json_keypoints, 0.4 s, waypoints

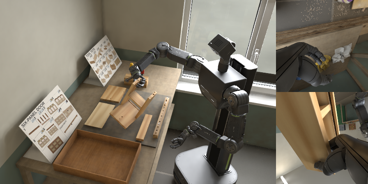R 578 -167 1133, 59 67 45, -51 74 -44, 9, tips 13 26 104, 21 48 106, 5 48 105, -9 36 47, -18 35 43. L 388 40 716, 100 -2 7, -7 -2 100, 34, tips 13 -16 104, 20 -63 105, 5 -62 105, -8 -34 56, -18 -33 50. Base. Camera 1128 1204 2134, -31 -75 -58, -93 37 2
{"right": {"points": [506.9, -247.0, 1078.8, 584.8, -177.4, 1139.7, 570.2, -155.9, 1127.0], "thumb": [12.9, 26.4, 103.7], "index": [20.8, 47.8, 105.9], "middle": [5.4, 48.3, 105.1], "ring": [-8.7, 35.9, 46.9], "little": [-18.4, 35.1, 42.6]}, "left": {"points": [268.7, 41.9, 708.2, 386.6, 39.1, 743.2, 390.2, 40.4, 689.3], "thumb": [13.0, -15.8, 104.5], "index": [19.7, -62.6, 105.0], "middle": [5.2, -62.2, 104.9], "ring": [-8.4, -33.8, 55.6], "little": [-18.2, -32.5, 50.3]}, "base": [0.0, 0.0, 0.000]}

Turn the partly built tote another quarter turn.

{"right": {"points": [514.8, -252.3, 1041.5, 588.4, -182.0, 1105.9, 578.1, -166.8, 1097.8], "thumb": [20.7, 72.7, 70.5], "index": [12.5, 16.8, 85.9], "middle": [3.1, 24.5, 88.3], "ring": [-9.0, 35.3, 46.7], "little": [-18.1, 35.1, 42.5]}, "left": {"points": [268.4, 42.1, 708.4, 386.3, 39.3, 743.3, 389.9, 40.5, 689.6], "thumb": [13.0, -15.4, 104.6], "index": [19.6, -63.3, 105.0], "little": [-17.8, -33.0, 49.9]}, "base": [0.1, 0.2, 0.000]}
